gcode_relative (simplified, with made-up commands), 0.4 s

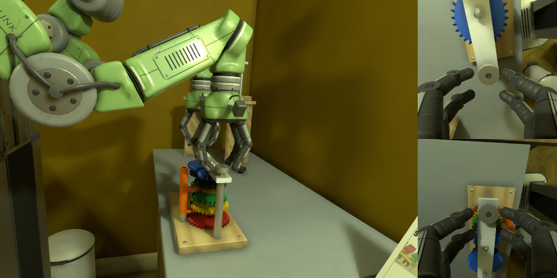R 338 -147 185, 0 0 -100, -100 1 0, 38, tips 19 -27 147, 18 27 146, -18 27 146, -18 -27 146. L 362 83 184, 0 0 -100, -96 27 0, 38, tips 19 27 146, 18 -27 147, -18 -27 147, -18 27 147. Base. Camera 146 -605 335, 33 92 -20, 94 -33 5

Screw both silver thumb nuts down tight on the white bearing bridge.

T1 G91 G1 X-9.1 Y-3.0 Z0.0 A-0.1 B0.1 C29.6 S37.3
T2 G91 G1 X-9.4 Y0.3 Z-0.2 A0.0 B0.0 C30.0 S38.7
